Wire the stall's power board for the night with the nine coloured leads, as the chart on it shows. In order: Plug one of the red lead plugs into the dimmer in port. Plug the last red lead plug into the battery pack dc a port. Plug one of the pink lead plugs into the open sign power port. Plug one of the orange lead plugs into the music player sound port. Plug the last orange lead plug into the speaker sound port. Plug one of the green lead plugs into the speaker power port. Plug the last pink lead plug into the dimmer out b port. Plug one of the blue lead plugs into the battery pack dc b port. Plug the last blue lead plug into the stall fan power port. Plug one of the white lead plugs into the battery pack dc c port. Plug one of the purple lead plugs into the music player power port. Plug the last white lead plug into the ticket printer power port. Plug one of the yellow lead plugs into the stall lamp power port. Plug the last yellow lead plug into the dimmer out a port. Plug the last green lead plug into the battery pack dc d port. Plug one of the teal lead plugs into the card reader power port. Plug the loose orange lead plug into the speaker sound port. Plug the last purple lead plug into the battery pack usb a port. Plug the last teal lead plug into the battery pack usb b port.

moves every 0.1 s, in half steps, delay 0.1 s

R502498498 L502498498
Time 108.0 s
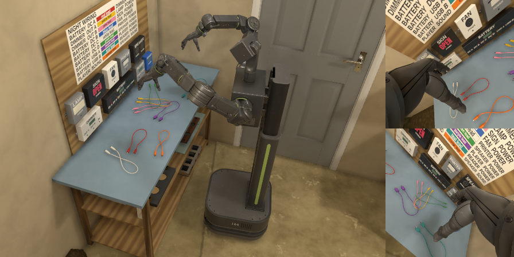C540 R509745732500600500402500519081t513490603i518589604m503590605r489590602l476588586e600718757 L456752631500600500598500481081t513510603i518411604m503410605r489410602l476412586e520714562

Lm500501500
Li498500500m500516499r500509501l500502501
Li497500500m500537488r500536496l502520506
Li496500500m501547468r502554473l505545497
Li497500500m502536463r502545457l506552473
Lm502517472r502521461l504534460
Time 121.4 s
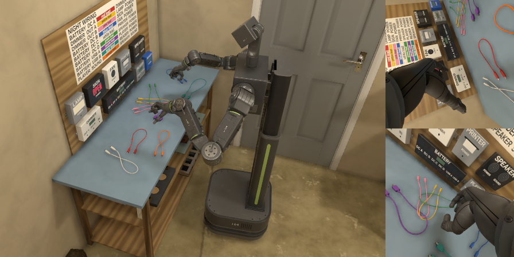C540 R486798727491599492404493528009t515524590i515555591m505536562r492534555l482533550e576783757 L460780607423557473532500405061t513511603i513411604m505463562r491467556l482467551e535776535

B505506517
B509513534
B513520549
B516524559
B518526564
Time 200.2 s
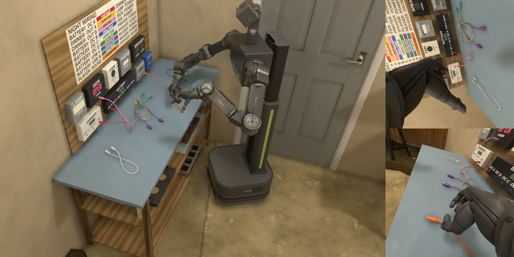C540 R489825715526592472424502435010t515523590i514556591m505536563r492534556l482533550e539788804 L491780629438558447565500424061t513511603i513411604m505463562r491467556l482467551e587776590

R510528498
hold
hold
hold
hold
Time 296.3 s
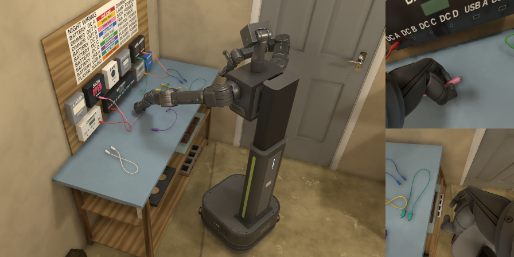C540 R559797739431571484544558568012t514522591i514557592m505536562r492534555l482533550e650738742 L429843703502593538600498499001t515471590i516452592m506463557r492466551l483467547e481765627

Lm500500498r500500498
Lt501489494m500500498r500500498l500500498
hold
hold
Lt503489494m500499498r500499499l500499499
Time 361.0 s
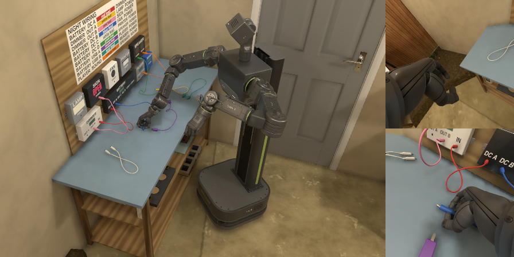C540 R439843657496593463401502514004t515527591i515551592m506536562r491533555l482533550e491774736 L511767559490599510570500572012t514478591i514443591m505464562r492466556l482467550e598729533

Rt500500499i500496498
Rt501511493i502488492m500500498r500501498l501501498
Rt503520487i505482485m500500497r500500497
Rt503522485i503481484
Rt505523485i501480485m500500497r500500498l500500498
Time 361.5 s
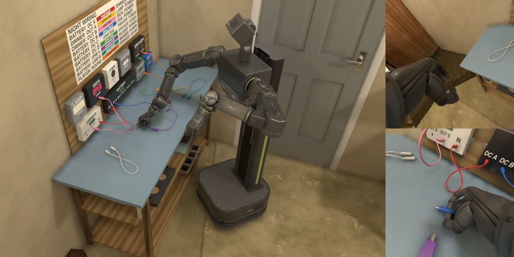C540 R439843657496593463401502514001t514528589i519547590m506537560r491534554l482533549e491774736 L511767559490599510570500572012t514478591i514443591m505464562r492466556l482467550e598729533

Rm500500497r500500498
Rt504519489i503483489r500500498l500500498
Rt504514492i503486492m500500497r500500498l501500498
Rt503510495i502490495r500500498
Rm500500498r500500498l500501498
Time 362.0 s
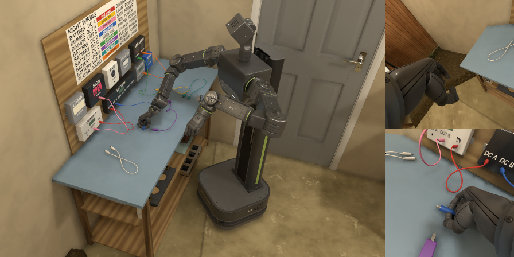C540 R439843657496593463401502514000t514529590i516547591m506537556r491534551l482534546e491774736 L511767559490599510570500572012t514478591i514443591m505464562r492466556l482467550e598729533

R502492502m500500498r500501498
R502482502500502500500
R500464500497502497500t502512494i502489494m500501499r500501498l500501498
R498444500494504491500t502513493i502489493m500501499
R496420499487506480500i502488493r500501499
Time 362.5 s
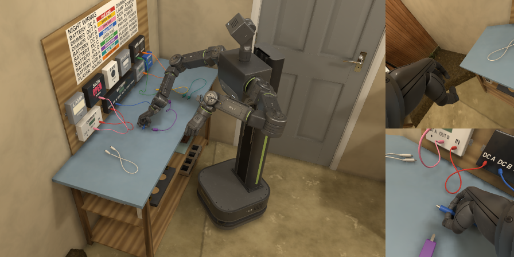C540 R439841657496593462401502515001t515528590i516547591m506537553r492535548l482535544e490773736 L511767559490599510570500572012t514478591i514443591m505464562r492466556l482467550e598729533

R494400499481508470500i501488492
R492386500477512460500t503516491i502485490e488440521
R488380503475516452500t503518489i503484488r500501499e488438517
R486382509476522448500t503520487i504482487
R488386517477528444500t504522485i505481485
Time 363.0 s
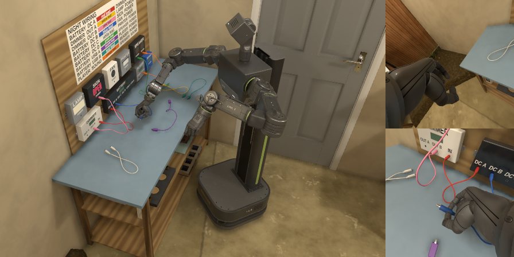C540 R438821657512586450405525521001t515529590i516547591m506538553r492536547l482535543e489762741 L511767559490599510570500572012t514478591i514443591m505464562r492466556l482467550e598729533

R488396527481540443500t503523484i505480484
R490408537484550446500
R491428541484558456500t503522485
R493446541485562469500
R495464532487552478500
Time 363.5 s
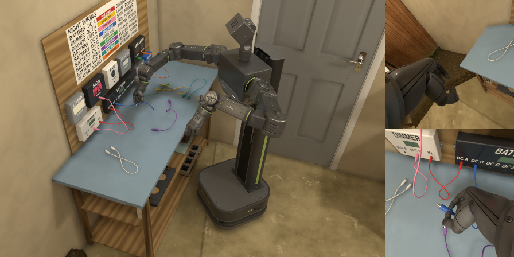C540 R436800662523569432431561539000t515530590i516547591m506538553r492536547l482535542e488755744 L511767559490599510570500572012t514478591i514443591m505464562r492466556l482467550e598729533

R497476523489538488500
R501488512492522494500
R501494506
hold
hold
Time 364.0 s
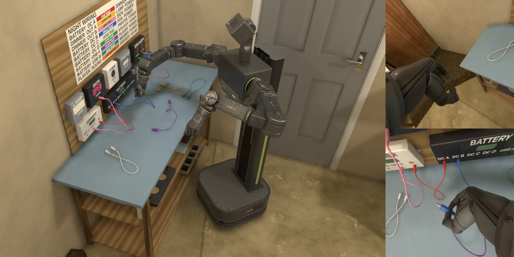C540 R435795666510562422450571550000t515530590i516547591m506538553r492536547l482535542e490753748 L511767559490599510570500572012t514478591i514443591m505464562r492466556l482467550e598729533

hold
B502502495
B508509482
B515519464
B522526450
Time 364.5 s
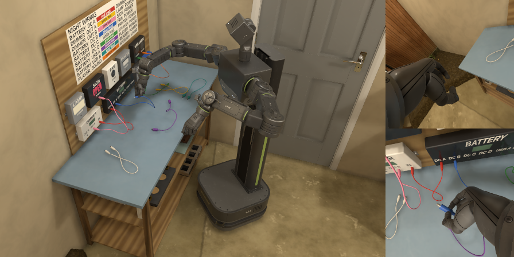C540 R434794670507562422452571551000t515530590i516547591m506538553r492536547l482535542e492753748 L506767560490599510572500569012t514478591i514443591m505464562r492466556l482467550e594729531

B525530442
B526530442
B522526448
B516519462
R504498507500500500500 B508510480
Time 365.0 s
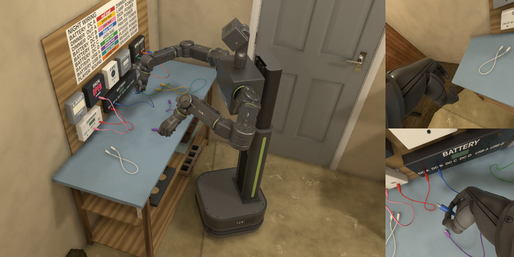C540 R432795681491562422463571561000t515530590i516547591m506538553r492536547l482535542e505753747 L480768559493599512585500553012t514478591i514443591m505464562r492466556l482467550e562729514

hold
hold
hold
hold
hold
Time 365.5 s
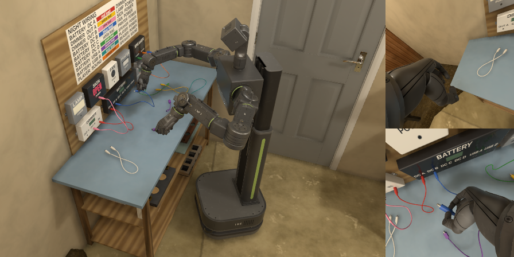C540 R432794683490562422465571561000t515530590i516547591m506538553r492536547l482535542e507753747 L479767560493599512586500551012t514478591i514443591m505464562r492466556l482467550e556729512

hold
hold
hold
hold
hold
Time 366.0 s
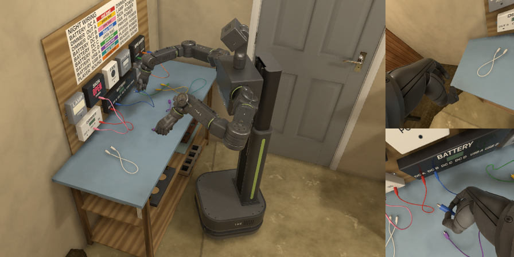C540 R432795683490562422465571561000t515530590i516547591m506538553r492536547l482535542e507753747 L478767560493599512586500551012t514478591i514443591m505464562r492466556l482467550e556729512

hold
R502494502496508501500
R501488504490518500500
R496478509479536499500
R491470512470552496500
R477466516465564492500
R463468517462568488500
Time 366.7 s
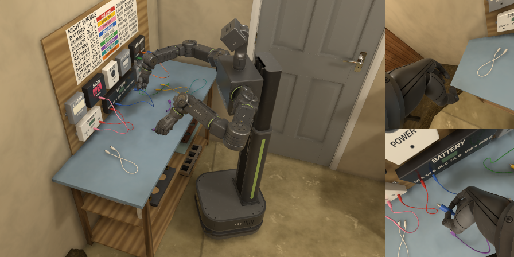C540 R431791684476555420476577559000t515530590i516547591m506538553r492536547l482535542e509753749 L478767560493599512586500551012t514478591i514443591m505464562r492466556l482467550e556729512

R443472519465568483500
R428480518471564480500
R420488518481550480500
R422494516492534481500
R435498513499520486500
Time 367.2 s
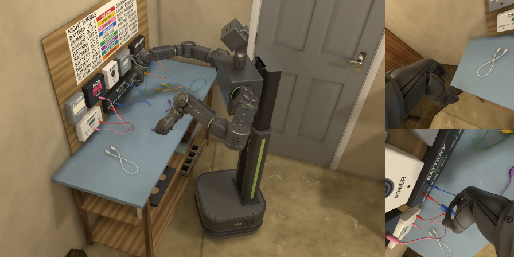C540 R417786688445542427511590543000t515530590i516547591m506538553r492536547l482535542e505754745 L478767560493599512586500551012t514478591i514443591m505464562r492466556l482467550e556729512

R455500508504510491500
R477500505505504495500
hold
R498498502
hold
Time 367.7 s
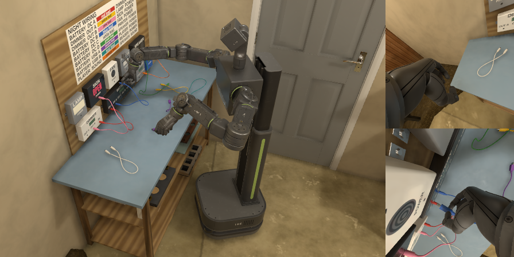C540 R408786691442546432521588542000t515530590i516547591m506538553r492536547l482535542e497754738 L478767560493599512586500551012t514478591i514443591m505464562r492466556l482467550e556729512

hold
R502498500
R498498500
R492496502
R486494503
R482494504
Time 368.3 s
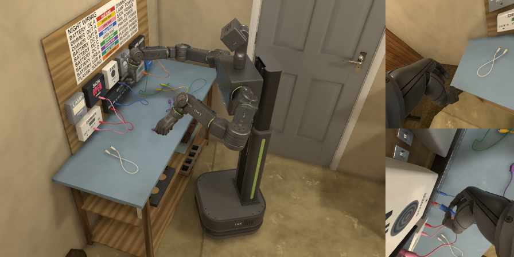C540 R406786691442546433521588542000t515530590i516547591m506538553r492536547l482535542e497754737 L478767560493599512586500551012t514478591i514443591m505464562r492466556l482467550e556729512

R481496504
R481498506
R483498506
R487498505
R490498502
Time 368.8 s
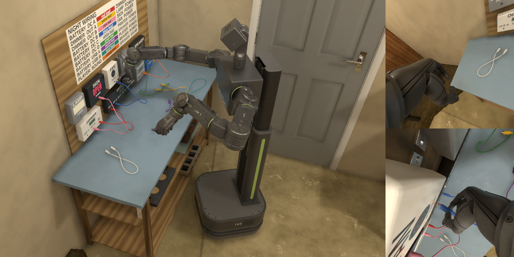C540 R402786692443546432521588542000t515530590i516547591m506538553r492536547l482535542e494753734 L478767560493599512586500551012t514478591i514443591m505464562r492466556l482467550e556729512

R494500499
R498498500
R501494504e498492498
R501494506
R499498506
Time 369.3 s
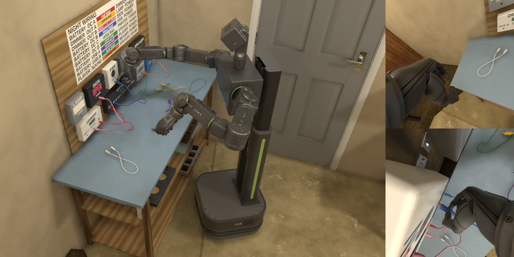C540 R401786693442546433521588542000t515530590i516547591m506538553r492536547l482535542e493753732 L479767560493599512586500551012t514478591i514443591m505464562r492466556l482467550e556729512

R495502505t502522485i505479483
R489502507
R487502507
R485500507
R485498507
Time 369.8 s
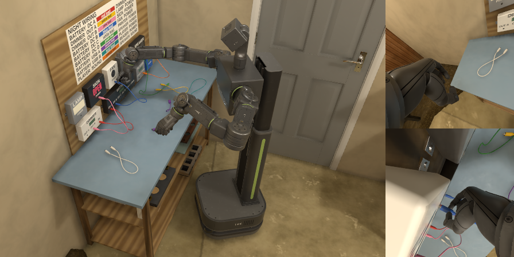C540 R400786693443546433521588543000t513530589i515547591m506538553r492536547l482535542e493752732 L479767560493599512586500551012t514478591i514443591m505464562r492466556l482467550e556729512

R483498508
R485498506
R487498505
R494498501
R500498500
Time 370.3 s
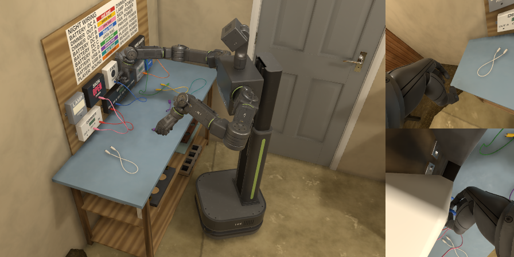C540 R398786694442546433521588542000t511530589i515547591m506538553r492536547l482535542e491752730 L479767560493599512586500551012t514478591i514443591m505464562r492466556l482467550e556729512

R504498499t508521486
R507498496
R509498496
hold
hold
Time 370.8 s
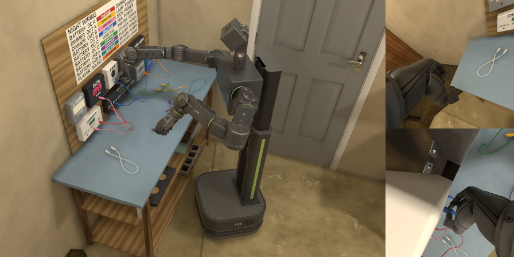C540 R398786694442546433521588543000t513530590i516547591m506538553r492536547l482535542e492752731 L478767560493599512586500551012t514478591i514443591m505464562r492466556l482467550e556729512

R506498499
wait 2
Rt503512494i502488493
Rt499500500i500499500
Rt500499500i500501500
Rt500499500i500501500
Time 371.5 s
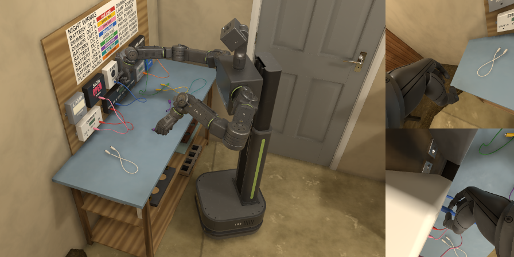C540 R399786694442546433521588542002t513528590i516548592m506538553r492536547l482535542e492752731 L478767560493599512586500551012t514478591i514443591m505464562r492466556l482467550e556729512

Rt500499499i499502499
Rt500498499i500502499
Rt500492500i499509499m500499504r500499503l500499503
Rt500488501i498513499m500500505
Rt500492502i498510500m500500505r500498506l501498505
Rt500496500m500500505r500499503l500500503
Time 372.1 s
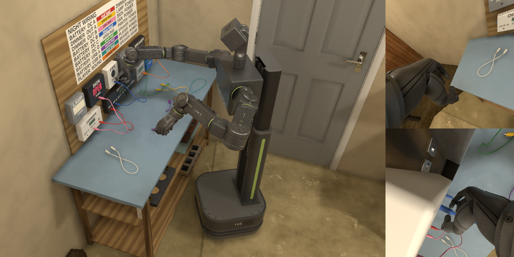C540 R399786694442546433521588542014t513521590i515557591m506537556r492535549l481534545e492752731 L478767560493599512586500551012t514478591i514443591m505464562r492466556l482467550e556729512

Rm500500504
Rt500500499m500499504r500500502l500500501
Rl500500501
hold
R504498501r500500502l500500501
R506498501l501499502
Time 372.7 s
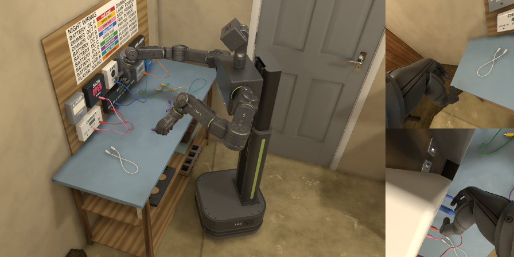C540 R399786694442546433521588542019t513517590i514562591m506536562r492534554l481534548e492752731 L478767560493599512586500551012t514478591i514443591m505464562r492466556l482467550e556729512

R513496501
R520496499
R530494505
R539490510
R550486519t500502500
